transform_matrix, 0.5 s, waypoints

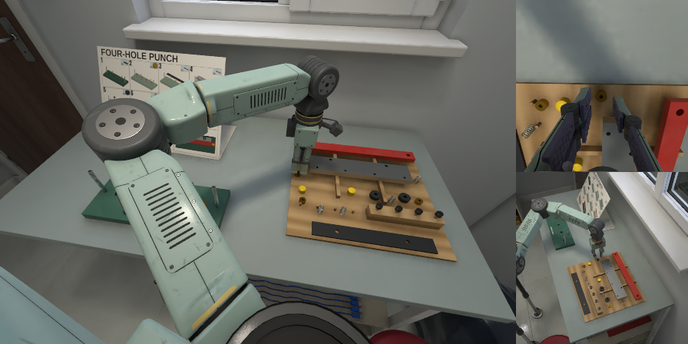R 691 126 56, 0 0 -100, 96 28 0, 29. Base. Camera 228 35 505, 62 30 -73, 43 -90 0
matrix: -0.284 0.959 0.001 0.691 0.959 0.284 0.003 0.126 0.002 0.002 -1.000 0.056; gripper: 0.029
base: 0.000 0.000 0.000

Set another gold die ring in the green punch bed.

matrix: -0.285 0.959 0.000 0.691 0.959 0.285 0.003 0.125 0.003 0.001 -1.000 0.029
